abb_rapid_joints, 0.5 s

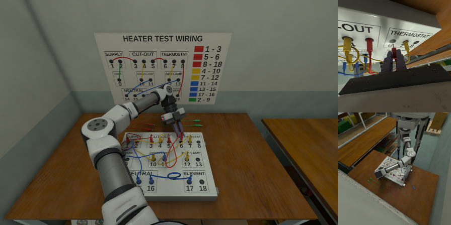R joints -40 91 96 77 49 101 -68, 720 -55 97, -57 -35 -74, 50 -87 2, 12. Torso joints 673. Base. Head 0 39. Camera 256 0 615, 78 0 -63, 0 -100 0
MoveAbsJ [-40.3,91.0,95.9,76.7,48.6,100.6,-67.8], vmax, fine, tool0;
g_MoveTo 11.7;
Set_torso [672.8];
Set_base [0.0,0.0,0.0];
Set_head [0.1,39.2];

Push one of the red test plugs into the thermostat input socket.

MoveAbsJ [-40.1,90.2,96.6,76.6,49.4,100.0,-67.3], vmax, fine, tool0;
g_MoveTo 0.0;
